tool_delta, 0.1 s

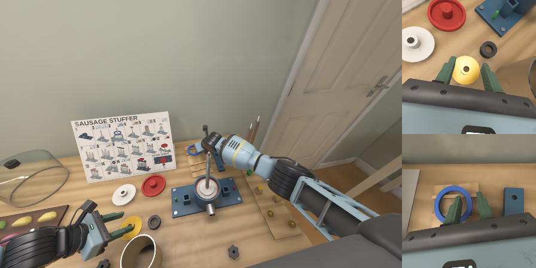R -7 569 563, -31 74 60, 89 0 46, 30. L -267 530 159, 44 74 50, 74 1 -67, 52. Base. Head -12 40. Camera 1360, 0 64 77, 100 0 0

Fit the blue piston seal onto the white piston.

R500500500500500500478 L500500500 B500500500 E499500
